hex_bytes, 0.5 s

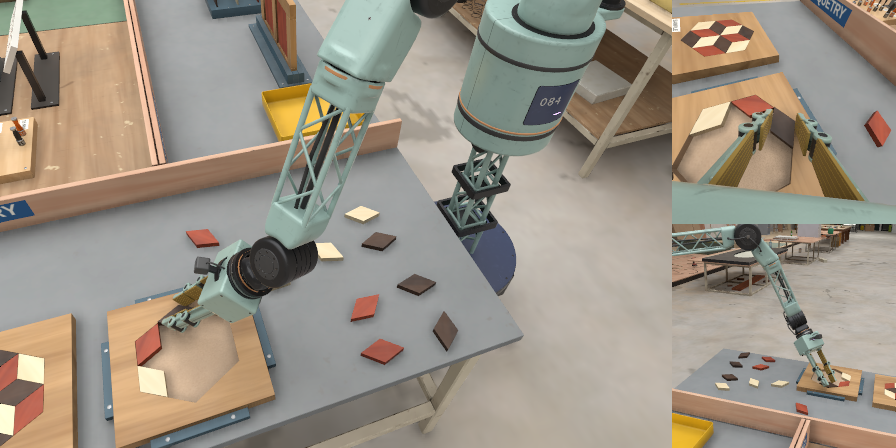R -285 873 495, -68 73 11, 16 0 99, 46. Base. Camera 928, 4 76 65, 100 -5 0

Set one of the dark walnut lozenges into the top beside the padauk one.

807806805800800800A75800800800
